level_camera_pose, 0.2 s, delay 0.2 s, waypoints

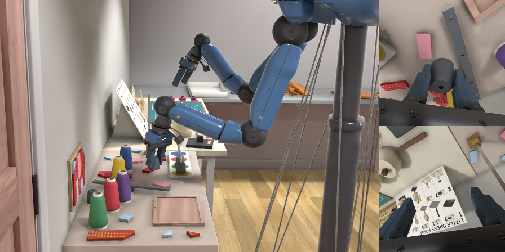R -37 322 2248, -44 88 19, -39 0 -92, 94. L -116 538 1677, -17 97 17, -72 0 -69, 37. Base. Camera 646, 1 23 97, 100 -2 0
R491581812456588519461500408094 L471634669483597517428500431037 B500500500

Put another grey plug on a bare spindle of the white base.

R491581812457588518461500408094 L480629705482597518429500429000
